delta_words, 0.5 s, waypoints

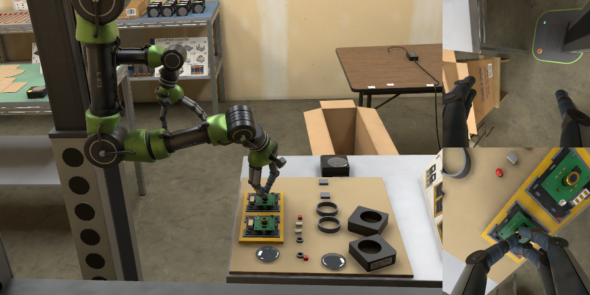R 72 770 1251, 2 100 -1, -75 1 -66, 0, tips 0 -4 142, 12 12 146, -12 -3 142. L -173 731 1646, 34 94 -4, -93 34 11, 126, tips 0 75 145, 12 -74 147, -12 -74 147. Base. Camera 1762, -3 45 89, 100 6 0

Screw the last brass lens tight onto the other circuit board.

R left 3 down 14 away 1 tipaway 1 cw 4 tipleft 1 open 1t500529478i500467483m500483489 L right 1 B500500500
